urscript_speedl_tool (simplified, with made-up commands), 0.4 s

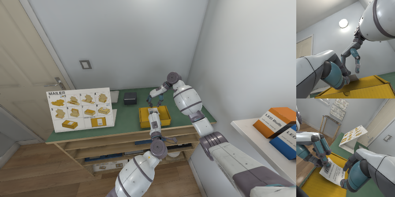R 52 526 581, -5 100 -3, -100 -6 -1, 30, tips 21 33 153, 30 83 154, 6 83 155. L 47 539 493, 1 48 88, 29 84 -46, 0, tips 22 -46 153, 25 -62 154, 9 -55 79. Base. Camera 1530, 0 62 78, 100 0 0

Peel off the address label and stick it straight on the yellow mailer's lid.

right: speedl(in_tool([0.011, 0.040, 0.060, 0.08, -0.04, -0.05]), a=5)
right: rq_move(191)
right: set_thumb([0.000, 0.000, 0.000])
right: set_index([0.000, 0.000, 0.000])
right: set_middle([0.000, 0.000, 0.000])
left: speedl(in_tool([0.000, 0.000, 0.000, 0.00, 0.00, 0.00]), a=5)
left: rq_move(255)
left: set_thumb([0.000, 0.000, 0.000])
left: set_index([0.000, 0.000, 0.000])
left: set_middle([0.000, 0.000, 0.000])
set_base([0.000, 0.000, 0.000])
